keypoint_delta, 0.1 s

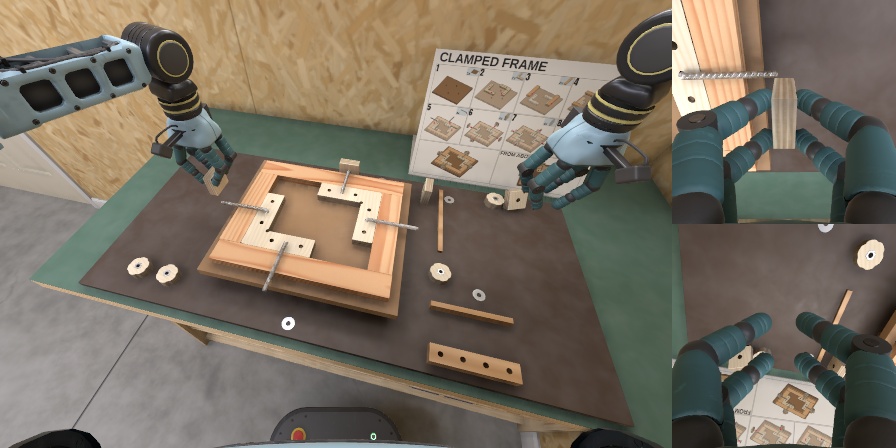R 343 331 320, -1 100 0, -100 -1 -1, 17, tips 19 -17 131, 19 17 132, -19 16 131, -19 -16 131. L -250 382 428, 0 100 0, -97 0 26, 13, tips 19 14 130, 19 -14 130, -19 -14 131, -19 15 131. Base. Head 0 52. Camera 528, 0 79 61, 100 0 0

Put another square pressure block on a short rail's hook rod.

R500500500504500500495500500i500500500m500500500r500499500 L492530496511500498487500505t500490496i500517493m500518492r500483492 B500500500 E500500
